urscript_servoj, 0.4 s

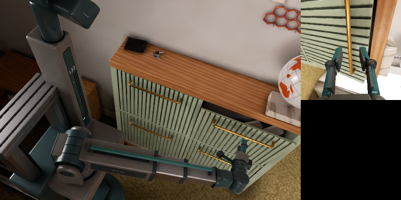R joints -16 83 102 102 72 -72 -2, 681 402 947, 0 95 -33, 0 33 95, 36. Torso joints 613. Base. Camera 441 -276 2031, -19 55 -81, 92 40 5
servoj([-0.2874, 1.4468, 0.102, 0.102, 1.2605, -1.2620, -0.0280])
rq_move(160)
set_torso([0.613])
set_base([0.000, 0.000, 0.0000])

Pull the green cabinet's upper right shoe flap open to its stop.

servoj([-0.3514, 1.4232, 0.109, 0.109, 1.2688, -1.1938, -0.0308])
